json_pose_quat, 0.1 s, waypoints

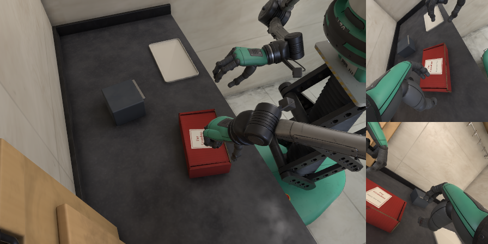R 414 -20 156, 61 1 -79, 79 1 61, 44, tips 15 17 124, 24 76 125, 7 76 125, -10 40 66, -21 39 60. L 467 205 136, -4 8 -100, -47 88 9, 58, tips 15 -11 124, 24 -83 125, 6 -84 125, -10 -41 66, -22 -39 60. Base. Camera 632 571 743, -9 -61 -79, -99 15 0
{"right": {"position": [0.414, -0.020, 0.156], "rotation": [0.225, 0.666, 0.673, 0.229], "gripper": 0.044, "thumb": [0.015, 0.017, 0.124], "index": [0.024, 0.076, 0.125], "middle": [0.007, 0.076, 0.125], "ring": [-0.010, 0.040, 0.066], "little": [-0.021, 0.039, 0.060]}, "left": {"position": [0.467, 0.205, 0.136], "rotation": [0.012, 0.244, -0.969, -0.043], "gripper": 0.058, "thumb": [0.015, -0.011, 0.124], "index": [0.024, -0.083, 0.125], "middle": [0.006, -0.084, 0.125], "ring": [-0.010, -0.041, 0.066], "little": [-0.022, -0.039, 0.060]}, "base": [0.000, 0.000, 0.000]}

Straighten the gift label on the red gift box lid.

{"right": {"position": [0.414, -0.020, 0.155], "ring": [-0.010, 0.040, 0.065], "little": [-0.022, 0.039, 0.059]}, "left": {"position": [0.444, 0.248, 0.173], "rotation": [0.006, 0.301, -0.954, -0.001], "thumb": [0.015, -0.010, 0.124], "middle": [0.006, -0.083, 0.125], "ring": [-0.009, -0.041, 0.066], "little": [-0.021, -0.039, 0.059]}}
